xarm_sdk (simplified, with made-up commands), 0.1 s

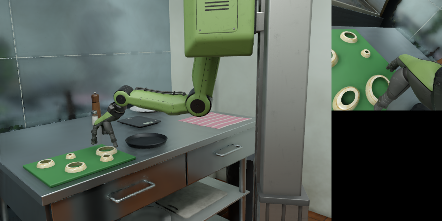R 514 -257 52, 0 0 -100, 96 -30 0, 96, tips 15 -10 124, 23 103 125, 6 103 126, -10 40 66. Base. Camera 0 820 411, 23 -95 -20, -97 -22 -3
arm.set_servo_cartesian([514.5, -256.5, 52.4, 179.9, -0.1, 72.8])
arm.set_gripper_position(850)
arm.move_thumb(15.2, -10.0, 123.7)
arm.move_index(23.2, 102.5, 125.4)
arm.move_middle(5.8, 103.2, 125.5)
arm.move_ring(-10.0, 40.3, 65.7)
base.move(0.0, 0.0, 0.0)

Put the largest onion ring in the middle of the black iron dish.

arm.set_servo_cartesian([508.4, -254.8, 37.3, 179.9, -0.1, 73.3])
arm.move_thumb(15.1, -10.2, 124.0)
arm.move_index(23.2, 103.0, 125.5)
arm.move_middle(5.9, 103.1, 125.5)
arm.move_ring(-9.9, 40.0, 65.3)
